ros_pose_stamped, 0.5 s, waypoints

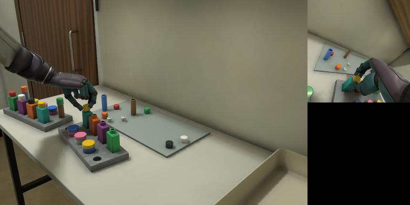R 506 135 95, 27 -16 -95, 79 -52 31, 16, tips 15 31 124, 24 61 126, 6 62 125, -10 43 56, -22 42 51. Base. Camera 32 -572 430, 70 61 -37, 66 -75 1
pose: {position: {x: 0.5064, y: 0.1350, z: 0.0949}, orientation: {x: 0.869, y: 0.468, z: 0.079, w: 0.137}}
gripper: {position: 0.0156}
thumb: {thumb_x: 0.0151, thumb_y: 0.0307, thumb_z: 0.1240}
index: {index_x: 0.0241, index_y: 0.0605, index_z: 0.1258}
middle: {middle_x: 0.0062, middle_y: 0.0622, middle_z: 0.1248}
ring: {ring_x: -0.0104, ring_y: 0.0427, ring_z: 0.0558}
little: {little_x: -0.0219, little_y: 0.0420, little_z: 0.0508}
base: {forward: 0.0000, left: 0.0000, turn_left: 0.000}

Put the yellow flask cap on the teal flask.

pose: {position: {x: 0.5092, y: 0.1329, z: 0.0909}, orientation: {x: 0.881, y: 0.472, z: 0.007, w: 0.006}}
gripper: {position: 0.0001}
thumb: {thumb_x: 0.0162, thumb_y: 0.0409, thumb_z: 0.1212}
index: {index_x: 0.0227, index_y: 0.0553, index_z: 0.1232}
middle: {middle_x: 0.0061, middle_y: 0.0578, middle_z: 0.1230}
ring: {ring_x: -0.0106, ring_y: 0.0424, ring_z: 0.0560}
little: {little_x: -0.0213, little_y: 0.0417, little_z: 0.0510}
